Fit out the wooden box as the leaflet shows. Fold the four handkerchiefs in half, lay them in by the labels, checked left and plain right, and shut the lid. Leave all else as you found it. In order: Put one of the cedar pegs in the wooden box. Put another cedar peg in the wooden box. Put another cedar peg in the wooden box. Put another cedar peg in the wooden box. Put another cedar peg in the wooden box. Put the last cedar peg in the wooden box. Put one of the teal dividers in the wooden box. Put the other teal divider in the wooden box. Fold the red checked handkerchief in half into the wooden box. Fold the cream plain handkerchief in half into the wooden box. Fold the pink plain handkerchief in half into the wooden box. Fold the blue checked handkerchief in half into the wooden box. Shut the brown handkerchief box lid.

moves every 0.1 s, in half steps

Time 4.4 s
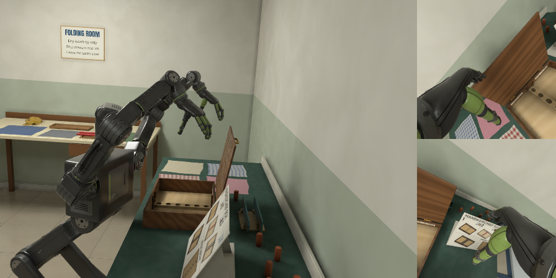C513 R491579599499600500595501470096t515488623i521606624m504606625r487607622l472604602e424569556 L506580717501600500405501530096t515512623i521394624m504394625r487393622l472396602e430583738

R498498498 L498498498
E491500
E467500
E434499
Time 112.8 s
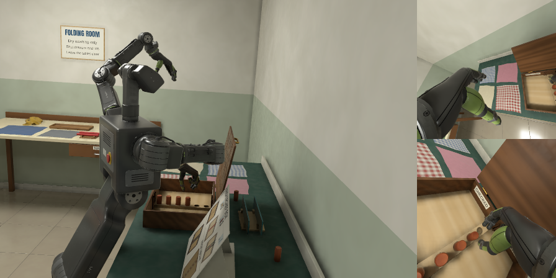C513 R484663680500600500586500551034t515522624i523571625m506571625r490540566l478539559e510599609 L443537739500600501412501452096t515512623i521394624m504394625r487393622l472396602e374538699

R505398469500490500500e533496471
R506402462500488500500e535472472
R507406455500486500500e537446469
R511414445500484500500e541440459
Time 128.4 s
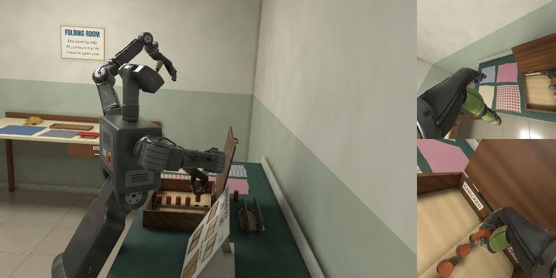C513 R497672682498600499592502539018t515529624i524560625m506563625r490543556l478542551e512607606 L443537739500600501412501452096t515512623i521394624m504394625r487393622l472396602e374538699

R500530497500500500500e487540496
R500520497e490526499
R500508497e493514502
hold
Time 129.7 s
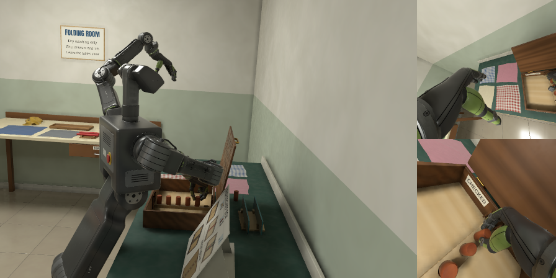C513 R496680682498600499592502539018t515529624i524560625m506563625r490543556l478542551e509619603 L443537739500600501412501452096t515512623i521394624m504394625r487393622l472396602e374539699

R501508496e490518499
R501508496e491518497
R501508496t501518495m500490496e490518499
R500508497t501517495i498493498m500491496e489518497
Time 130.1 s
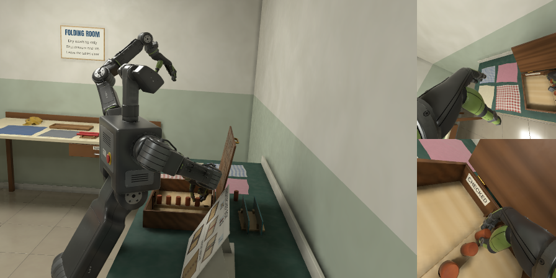C513 R496681682498600499592502540018t515528624i524560624m506562625r490543556l478542551e507623602 L443537739500600501412501452096t515512623i521394624m504394625r487393622l472396602e374539699

R501510496t502520494i498492497m500490495e489518497
R500498497t502522493i498491497m500489495e499496504
R501496496t502524492i498490496
hold
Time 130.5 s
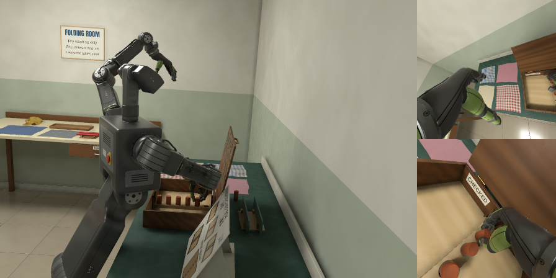C513 R496681682498600499592502539018t515529624i524560624m507562624r490543556l478542551e507623602 L443537739500600501412501452096t515512623i521394624m504394625r487393622l472396602e374539699

hold
Ri498490497
hold
Rt501518495i498492498m499491497
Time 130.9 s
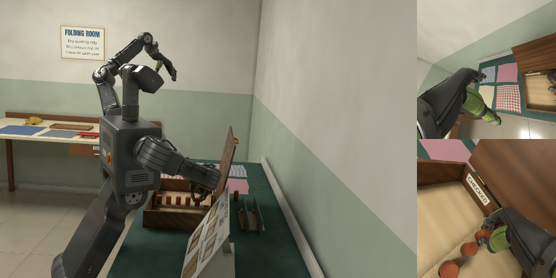C513 R496681682498600499592502539018t515529624i524560625m507563624r490543556l478542551e507623602 L443537739500600501412501452096t515512623i521394624m504394625r487393622l472396602e374538699

Rt500506499i499497499m500497499
R501500496t500499500i500501500m500501500
R501500496t500497500i500503500m500503500
Rt500496500i500505500m500505500
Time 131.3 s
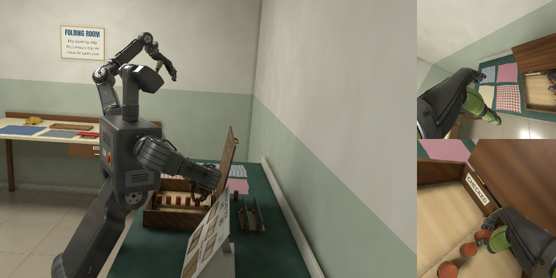C513 R497681681498600499592502539023t515525624i524562625m507565625r490543556l478542551e507623602 L443537739500600501412501452096t515512623i521394624m504394625r487393622l472396602e374538699

Rt500496500i500508500m500506500r500498503l500498504
Rr500499503l500499503
Rt500499500r500498506l501498506
Rl500500503
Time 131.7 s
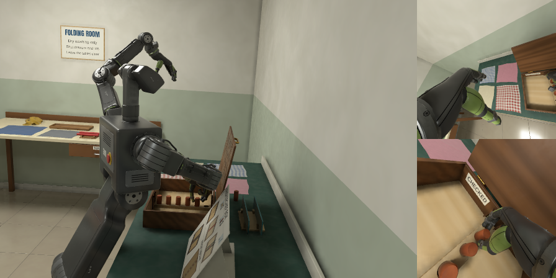C513 R497681681499600499592502539032t515522624i524569625m507570625r490541561l478540556e507623602 L443537739500600501412501452096t515512623i521394624m504394625r487393622l472396602e374539699

Rt500501500i500501500l500500503
Rr500500502l500500502
Rr500500502
Rr500500502
Rr500500502l501500501
R499496499e505474513
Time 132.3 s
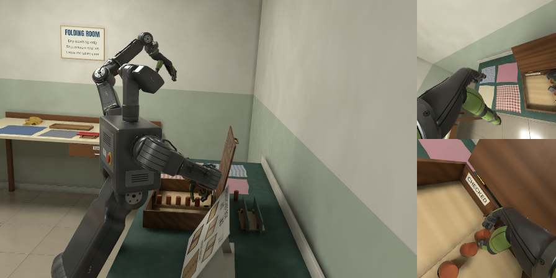C513 R496681681498600499592502539032t515523624i524570625m507570625r490541565l479540559e507623602 L443537739500600501412501452096t515512623i521394624m504394625r487393622l472396602e374539699

Re510448521
Rl500499501e510436524
Re506434525
Re499434527
